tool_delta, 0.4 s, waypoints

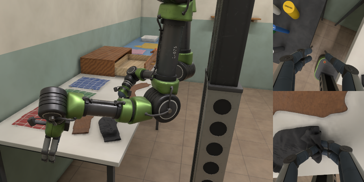R -73 621 1236, -14 97 -20, 56 24 80, 0, tips 0 -7 138, 12 10 142, -12 9 141. L -271 491 645, -21 98 -1, -3 0 100, 34, tips 0 26 145, 12 -25 147, -12 -25 147. Base. Camera 642, 1 37 93, 100 -3 0

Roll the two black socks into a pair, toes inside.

R500496500504500500500t500508499i500491498m500492499 L500500500500500500501t500500500i500500500m500500500 B500500500
